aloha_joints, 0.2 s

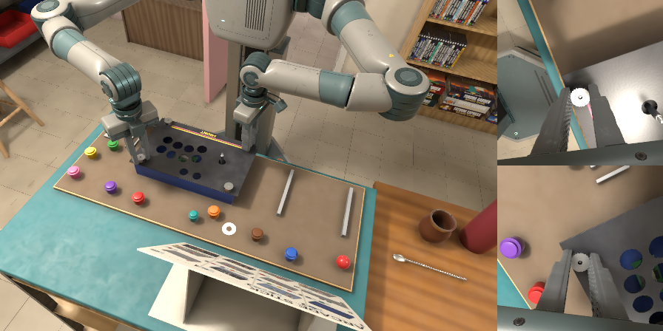R joints 80 28 -83 96 -99 93 10, 622 -118 86, 0 0 -100, -84 55 0, 22. L joints 86 39 -95 130 -97 87 -9, 452 150 88, 0 1 -100, 98 -18 0, 23. Torso joints 715. Base. Camera 1128 320 825, -62 -15 -77, -32 94 8
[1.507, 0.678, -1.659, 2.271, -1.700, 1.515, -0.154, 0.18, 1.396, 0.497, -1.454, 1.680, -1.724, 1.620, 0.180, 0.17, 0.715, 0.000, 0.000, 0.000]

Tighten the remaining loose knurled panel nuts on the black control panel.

[1.526, 0.677, -1.689, 2.267, -1.695, 1.485, -0.828, 0.10, 1.369, 0.493, -1.418, 1.677, -1.742, 1.646, 0.845, 0.11, 0.716, 0.000, 0.000, 0.000]
